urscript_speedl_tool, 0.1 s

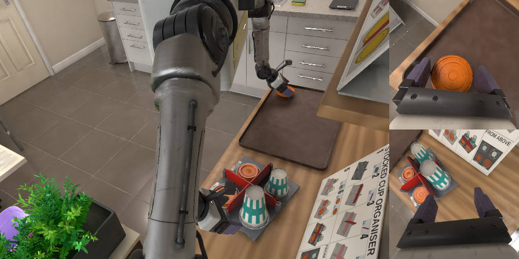R 12 686 432, 67 71 22, 30 0 -95, 78. L 378 847 1240, 73 69 -1, -1 0 -100, 91. Base. Camera 896, -7 65 75, 99 11 0

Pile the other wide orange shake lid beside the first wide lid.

speedl(in_tool([0.000, 0.000, 0.000, 0.00, 0.00, 0.00]), a=5) # right
rq_move(43) # right
speedl(in_tool([-0.049, 0.203, -0.103, -0.19, 0.01, 0.15]), a=5) # left
rq_move(19) # left
set_base([0.000, 0.000, 0.00])
